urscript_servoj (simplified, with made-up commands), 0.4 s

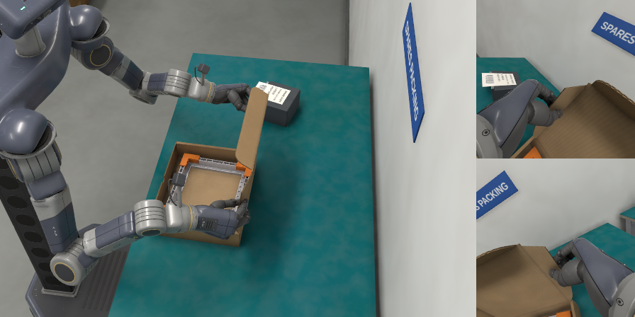R joints 48 26 -37 111 45 -64 55, 554 -177 219, 41 81 -42, 89 -45 0, 0, tips 15 39 124, 24 51 125, 3 51 125, -10 41 57, -22 41 52. L joints 49 35 -72 120 -10 -74 117, 556 153 218, 75 -50 -43, -55 -83 0, 0, tips 16 -41 124, 23 -54 126, 6 -52 125, -10 -41 58, -21 -40 52. Torso joints 521. Base. Camera 659 -1021 1295, -9 68 -73, 99 13 0
right: servoj([0.8421, 0.4493, -0.6518, 1.9452, 0.7894, -1.1184, 0.9535])
right: rq_move(255)
right: set_thumb([0.015, 0.039, 0.124])
right: set_index([0.024, 0.051, 0.125])
right: set_middle([0.003, 0.051, 0.125])
right: set_ring([-0.010, 0.041, 0.057])
right: set_little([-0.022, 0.041, 0.052])
left: servoj([0.8505, 0.6062, -1.2613, 2.1011, -0.1731, -1.2861, 2.0461])
left: rq_move(255)
left: set_thumb([0.016, -0.041, 0.124])
left: set_index([0.023, -0.054, 0.126])
left: set_middle([0.006, -0.052, 0.125])
left: set_ring([-0.010, -0.041, 0.058])
left: set_little([-0.021, -0.040, 0.052])
set_torso([0.521])
set_base([0.000, 0.000, 0.0000])

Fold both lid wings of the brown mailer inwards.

right: servoj([0.7927, 0.4108, -0.6611, 1.9924, 0.6187, -1.0971, 1.0743])
right: set_thumb([0.019, 0.065, 0.112])
right: set_index([0.020, 0.038, 0.120])
right: set_middle([0.005, 0.039, 0.118])
right: set_little([-0.021, 0.041, 0.052])
left: servoj([0.8263, 0.5975, -1.2665, 2.1114, -0.2237, -1.3326, 2.0754])
left: set_thumb([0.019, -0.067, 0.111])
left: set_index([0.019, -0.036, 0.118])
left: set_middle([0.005, -0.041, 0.118])
left: set_ring([-0.010, -0.042, 0.057])
left: set_little([-0.021, -0.042, 0.051])
